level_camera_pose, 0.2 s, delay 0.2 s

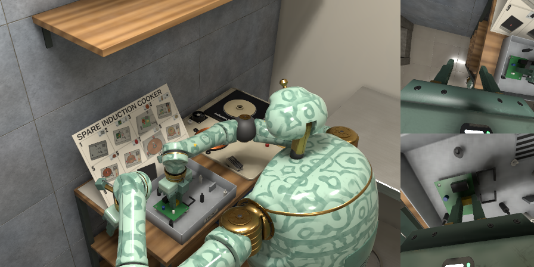R -67 1044 976, -1 100 1, 65 0 76, 21. L -212 927 781, -28 93 25, 66 0 75, 59. Base. Camera 1079, 1 61 79, 100 -1 0
R483761494499600501565500576021 L447732445472593525566500575059 B500500500

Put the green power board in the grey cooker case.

R483762494499600501565500576000
